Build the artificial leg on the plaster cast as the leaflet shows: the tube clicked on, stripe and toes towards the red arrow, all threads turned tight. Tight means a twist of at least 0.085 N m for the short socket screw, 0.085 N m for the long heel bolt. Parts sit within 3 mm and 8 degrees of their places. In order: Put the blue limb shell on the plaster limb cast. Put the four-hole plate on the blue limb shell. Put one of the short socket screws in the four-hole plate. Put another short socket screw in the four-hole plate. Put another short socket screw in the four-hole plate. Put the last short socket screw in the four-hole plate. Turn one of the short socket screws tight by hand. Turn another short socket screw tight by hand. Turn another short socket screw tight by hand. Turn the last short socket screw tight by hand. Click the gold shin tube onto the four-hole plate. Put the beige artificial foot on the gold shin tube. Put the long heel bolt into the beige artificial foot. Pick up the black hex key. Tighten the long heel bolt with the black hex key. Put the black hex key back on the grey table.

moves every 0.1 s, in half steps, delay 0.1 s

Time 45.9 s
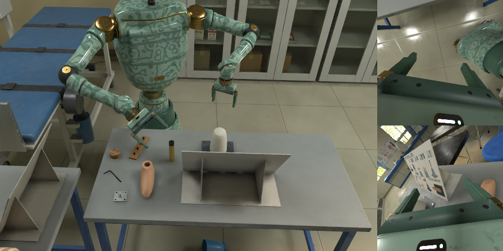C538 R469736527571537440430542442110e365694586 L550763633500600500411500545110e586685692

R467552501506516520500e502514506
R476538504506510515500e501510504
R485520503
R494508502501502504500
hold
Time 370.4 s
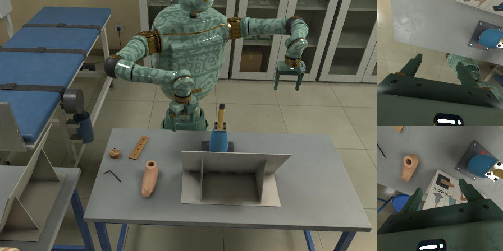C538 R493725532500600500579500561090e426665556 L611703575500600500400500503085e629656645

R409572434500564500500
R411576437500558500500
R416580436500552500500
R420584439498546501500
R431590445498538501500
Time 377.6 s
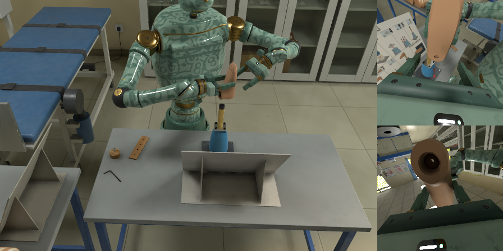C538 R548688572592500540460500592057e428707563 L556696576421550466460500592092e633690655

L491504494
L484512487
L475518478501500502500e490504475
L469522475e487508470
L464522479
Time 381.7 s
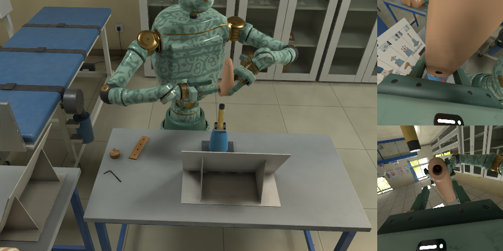C538 R527693565592505539461499592050e411706570 L542700568427558463472524593059e627690640

R400596503485498532500 L473472504442546426500
R399598501484500537500 L472480502447550422500
R395598499483500543500 L470488501453554421500
R391596497481500547500 L470496501459558419500
R390594495479500551500 L468504503467560419500
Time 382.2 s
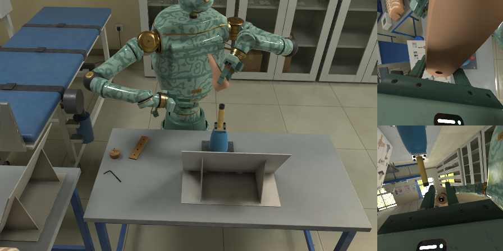C538 R502717565586536536461499592026e392696582 L535694568456577454542563565059e619675627

R392590494478500553500 L465510502474560419500
R388586492479500555500 L465518502480560421500
R384582489478500556500 L464526500488558426500
R382578486478500556500 L471528500493546440500
R379574483478500553500 L479522502497530461500
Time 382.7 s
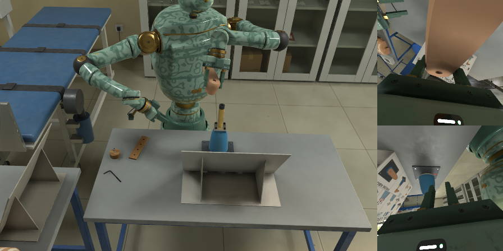C538 R473740563560576526461499592026e383682590 L527698568489586451597519513059e602661613

R374570482479500551500 L491512501498516479500
R372564478479502548500 L497504502500508493500
R369556475482502544500 L499500503
R368548473484500540500
R372540471486500533500
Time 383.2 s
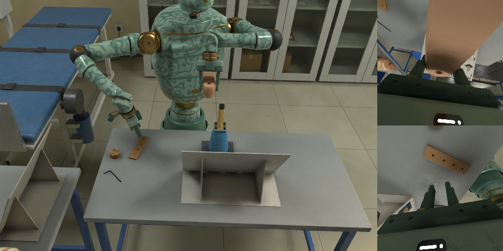C538 R442758558523597509462500592026e380672595 L524701568498587450600500497059e595659610

R378532469487500528500
R402522473490502521500e497494509
R434514482493500514500
R466506489496500508500
hold
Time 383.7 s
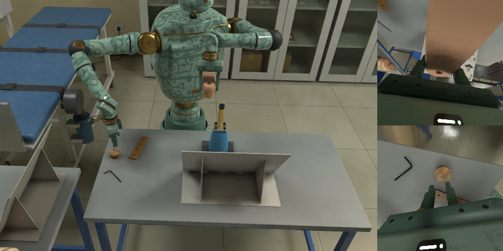C538 R415766551502600500462500592026e378668598 L524701568498587450600500497059e595659610

hold
hold
L510500493
L520502484
L532502473
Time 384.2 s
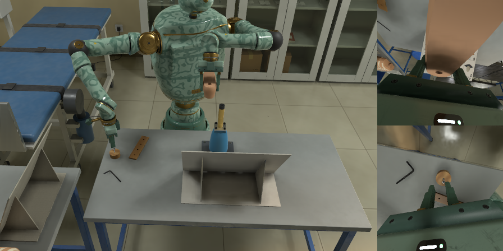C538 R413766550500600500462501592026e378668598 L525702567498587450600500497059e596659610

L541502467498498501500
L545502462
L545504462498500501500
L537502470
L527502479
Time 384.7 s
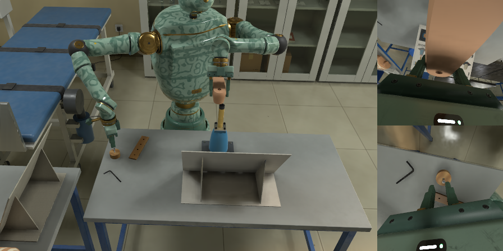C538 R413766550500600500462501592026e378668598 L536703558498586450600501497059e602665613

L513500491
hold
L500500500
L500504500
L501510502501500502500
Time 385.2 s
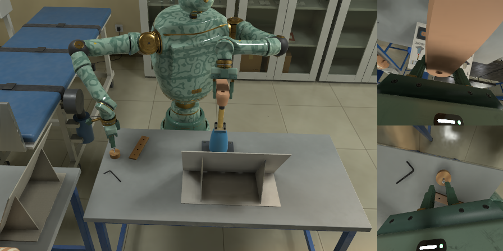C538 R413766550500600499462501592026e378668598 L538704556498586449600501497059e604668614

L501514502
L499516503
L499514503
L498510501
L499508503
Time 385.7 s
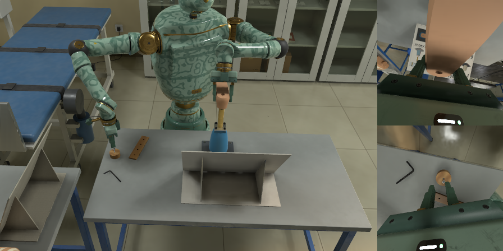C538 R413766550500600500462501592026e378668598 L538708556497586450600502497059e604670614

L499504503
hold
hold
L499502503
L501504502
L500510500
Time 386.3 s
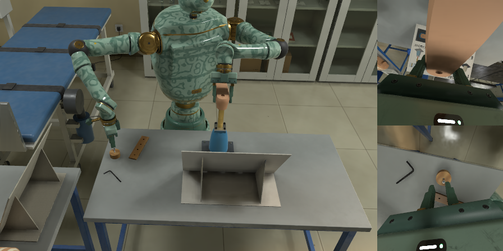C538 R413766550500600500462501592026e378668598 L538709556497586450600502497059e604671614

L498514501
L499516503
L499516503
L501512502
L501510502
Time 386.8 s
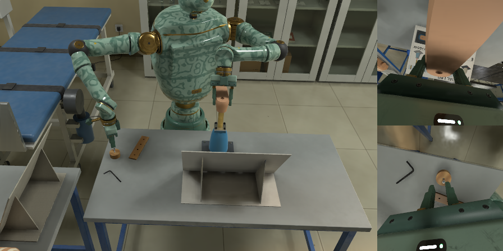C538 R413766550500600500462501592026e378668598 L538713556497586449600502497059e605674614

hold
R500500500
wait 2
R499504503 L500512500502500499540
R502512506 L500512500502500499540
R501522509501502502500 L500508500500500500532
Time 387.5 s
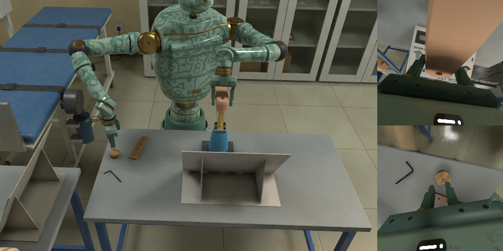C538 R413767551500600499462501592026e378668598 L538714556497586450600502497083e605674614

R501528512
R498532511500502500500
R500530507
R499522503 L501490504
R500512500 L501480512
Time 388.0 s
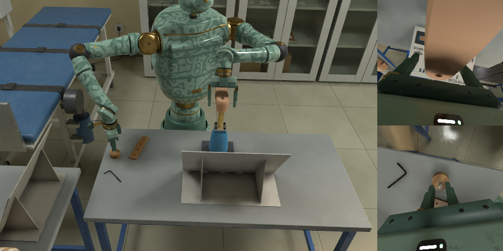C538 R414774553500600500463500593026e379672597 L538714556497586449600502497100e605675614

L500462522
R501502502500500500474 L500450529
L503440532
L505440535
L511444534502500499500e514460517
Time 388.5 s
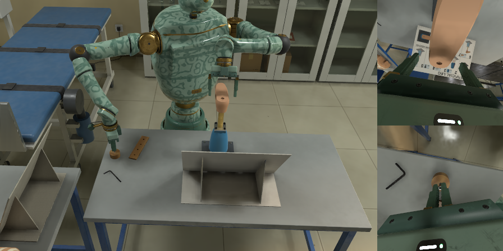C538 R414775553500600500463500593007e379673596 L539702562497586449600502497100e606667616

L524452532504500499500
L554466529509500499500
L582480529516500499500
L606492532523500499500
L618500536529500497500
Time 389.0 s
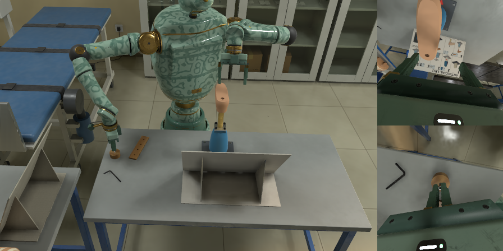C538 R414775553500600500463500593007e379673596 L552693570497590456600501497100e615659624

L623504542534500496500
L622508548537500497500
L619512554538498499500
L615516559535498498500
L610516558529500497500
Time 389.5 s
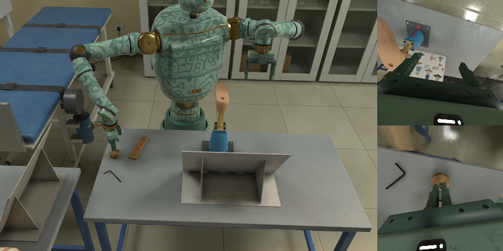C538 R414775553500600500463500593007e379673596 L582695582499599484600501498100e628660642

L600514555525500498500
L578510544518500498500
L552506527511500498500
L526504514
hold
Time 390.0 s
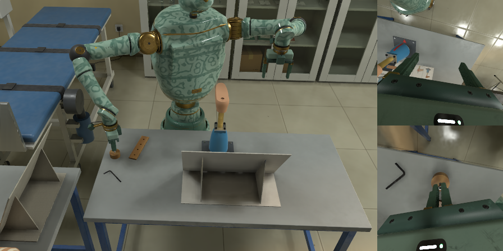C538 R414775553500600500463500593007e379673596 L602698593500600499600500497100e634661655

L501500502
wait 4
R498500501
hold
hold
R500490500
R500480500
R501462502
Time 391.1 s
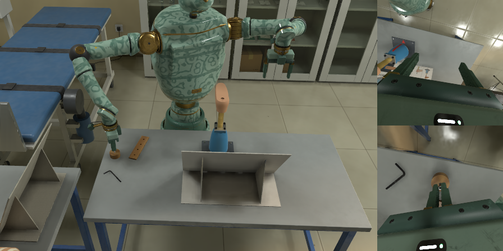C538 R413775553500600500463500593007e379672597 L603698593500600500600500497100e634661656

R506446501500502500500
R520432501500508500500
R539426500502516499500
R565420499502524499500
R584416499502530499500
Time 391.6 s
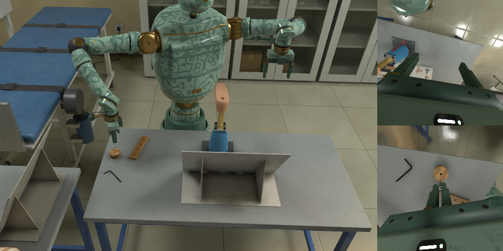C538 R417761553500600500469500595007e378665599 L603698593500600500600500497100e634661656

R595418501502536499500
R598418501502542499500
R600422502502548499500
R602426504502552499500e538590435
R599430503502556499500e555580424
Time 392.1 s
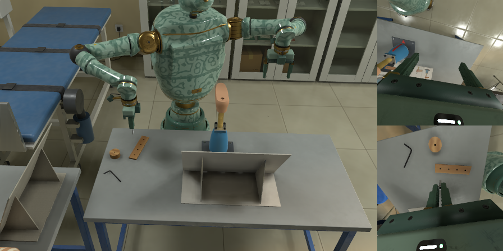C538 R440739552499600500502500600007e381675593 L603698593500600500600500497100e634661656

R598432501502556499500e569558417
R596436502502560499500
R596438502502562499500
R597438504502564499500
R600438505502566499500
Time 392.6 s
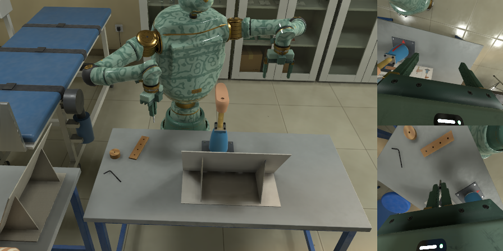C538 R465722553500600500552500586007e398686573 L603698593500600500600500497100e634661656

R605436506502568499500
R608436506501568497500
R611438507501566497500
R614440507501560497500e606438467
R617444508501554497500e610440476
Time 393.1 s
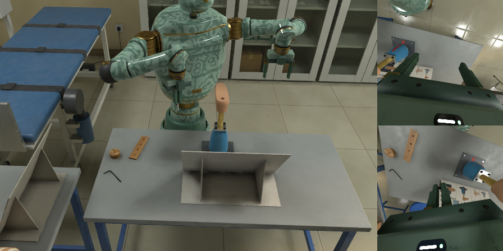C538 R492706554499600500591501542007e423671557 L603698593500600500600500497100e634661656

R618448509501550497500e612442487
R619454511501546497500e611448497
R619458511499540498500e615454506
R612470511498532497500
R597482511499526496500
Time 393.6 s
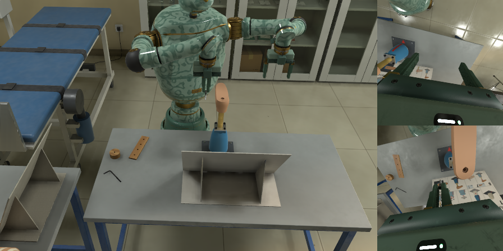C538 R522693556498600501600502499007e452656554 L603698593500600500600500497100e634661656

R566494508501518497500
R535500505501510497500
R514502503
hold
R500500500
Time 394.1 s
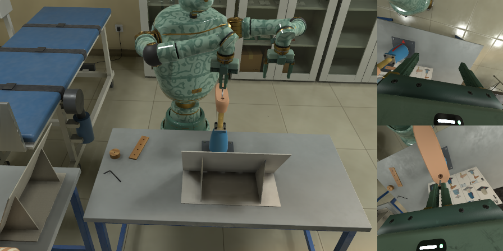C538 R538691558500600500599500485007e466652557 L603698593500600500600500497100e634661656

hold
hold
R499502503
R502506506
R503512508
R503516508
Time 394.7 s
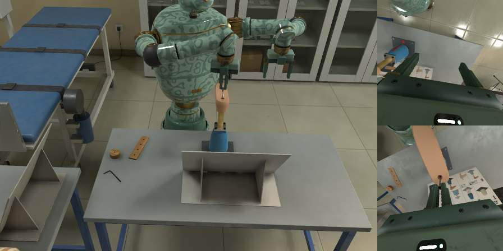C538 R538692558500600500599500485007e466652557 L603698593500600500600500497100e634661656

R501520504
R500520500
R500518500
R498518501
R499516503
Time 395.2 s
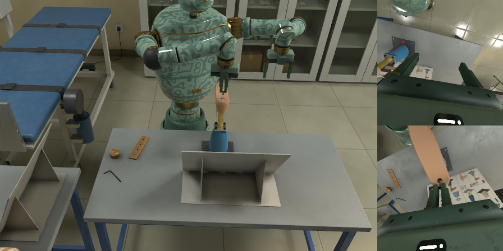C538 R538696559500600500599500485007e466655556 L603698593500600500600500497100e634661656

R498520501
hold
hold
hold
R501514497
R501510497
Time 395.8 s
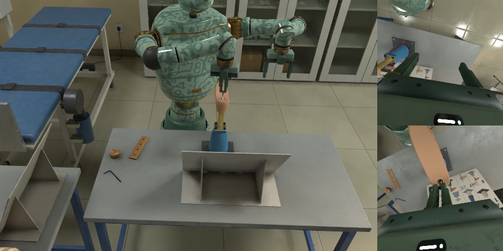C538 R538697559501600500599499485007e466656556 L603698594500600500600500497100e634661656

R499502498
R499498498
R500494500
R499494503
hold
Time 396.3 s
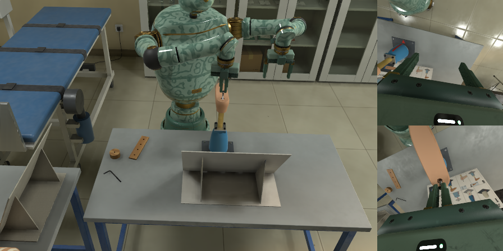C538 R538696559500600501599500485007e466655556 L603698593500600500600500497100e634661656

hold
R498502501e503510498
R498506501
R500510500
R500510500
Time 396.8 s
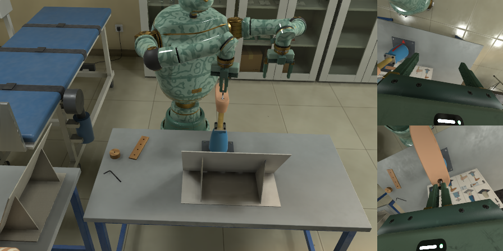C538 R538696559500600500599500485007e467656556 L603698593500600500600500497100e634661656

hold
R500510500
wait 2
R498506501
R498502501
R500498500
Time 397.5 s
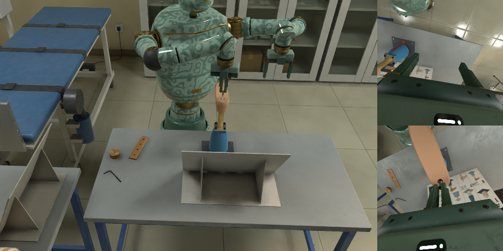C538 R538697559500600500599500485007e467656556 L603698593500600500600500497100e634661656

R500494500
R499492498
R498496497
hold
hold
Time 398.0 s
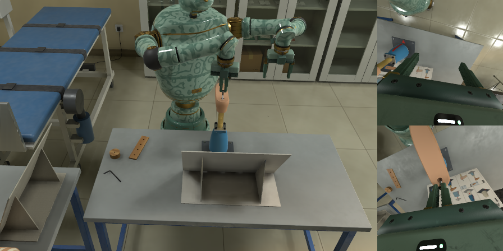C538 R538696559500600500599500485007e467655556 L603698593500600500600500497100e634661656

R500502500
R500506500
R500510500
R500510500
R498510501
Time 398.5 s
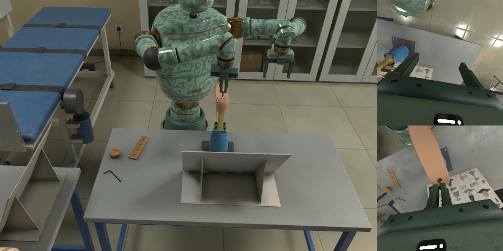C538 R538696559500600500599500485007e467656556 L603698593500600500600500497100e634661656

hold
hold
R500504500
R498498501
R499494503
R498494504
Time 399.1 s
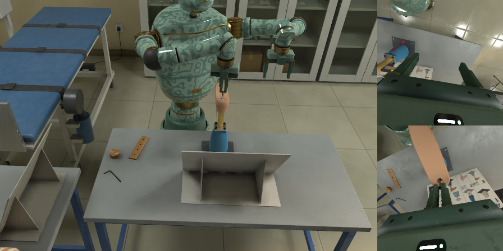C538 R538696559500600501599500485007e466656556 L603698593500600500600500497100e634661656

R498494504
R497498502
R498504501
R500508500
R500510500
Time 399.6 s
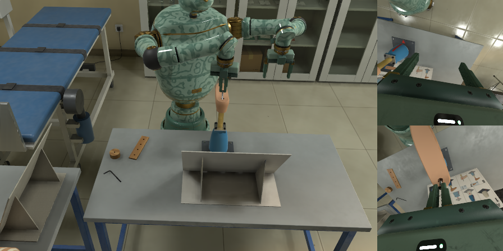C538 R538696559500600500599500485007e466655556 L603698593500600500600500497100e634661656

R498510501
hold
hold
R501510502
hold
hold
